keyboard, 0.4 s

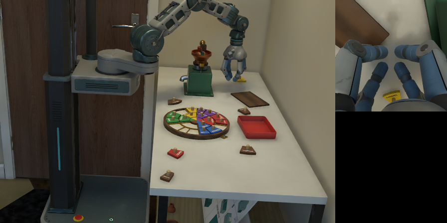R 356 699 2063, 1 100 -1, -38 1 92, 22, tips 0 -20 157, 21 0 158, 0 21 157, -21 0 158. Base. Camera 783, 2 40 92, 100 -6 0

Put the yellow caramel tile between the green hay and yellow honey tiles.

> d41 f11 w101 l1
